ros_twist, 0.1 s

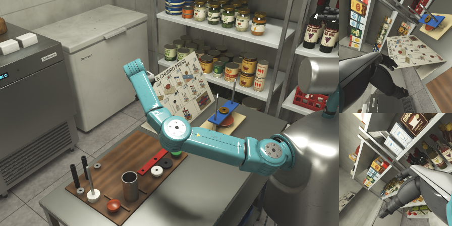R 499 -316 547, 86 50 3, 50 -86 -2, 96, tips 15 -12 123, 21 106 124, 4 106 125. L 630 463 284, 34 14 -93, -61 79 -10, 72, tips 15 -3 124, 24 -90 125, 6 -90 125. Base. Camera -437 817 991, 74 -33 -59, -41 -91 0

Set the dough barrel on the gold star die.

right_twist: {linear: {x: 0.000, y: 0.000, z: 0.000}, angular: {x: 0.00, y: 0.00, z: 0.00}}
right_gripper: {position: 0.096}
right_thumb: {thumb_x: 0.000, thumb_y: 0.000, thumb_z: 0.000}
right_index: {index_x: 0.000, index_y: 0.000, index_z: 0.000}
right_middle: {middle_x: 0.000, middle_y: 0.000, middle_z: 0.000}
left_twist: {linear: {x: -0.225, y: 0.072, z: -0.044}, angular: {x: 0.07, y: 0.12, z: 0.01}}
left_gripper: {position: 0.071}
left_thumb: {thumb_x: 0.000, thumb_y: 0.000, thumb_z: 0.000}
left_index: {index_x: 0.000, index_y: 0.000, index_z: 0.000}
left_middle: {middle_x: 0.000, middle_y: 0.000, middle_z: 0.000}
cmd_vel: {linear: {x: 0.000, y: 0.000}, angular: {z: 0.00}}
